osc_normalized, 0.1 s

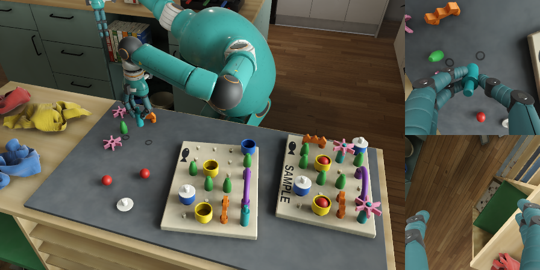R 364 -377 1057, 0 1 -100, 32 95 1, 126, tips 0 -75 146, 12 74 147, -12 74 147. L 487 197 987, 2 -4 -100, -36 93 -4, 13, tips 0 15 144, 12 -15 146, -12 -16 146. Base. Camera 820 1061 1661, -43 -63 -65, -82 57 -2

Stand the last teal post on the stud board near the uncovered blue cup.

[0.000, 0.000, 0.000, 0.000, 0.000, 0.000, -1.00, 0.000, 0.000, 0.000, 0.000, 0.000, 0.000, 0.000, 0.000, 0.000, -0.072, 0.122, 0.001, -0.015, -0.002, 0.015, 1.00, 0.000, 0.000, 0.000, 0.000, 0.000, 0.000, 0.000, 0.000, 0.000, 0.000, 0.000, 0.000]
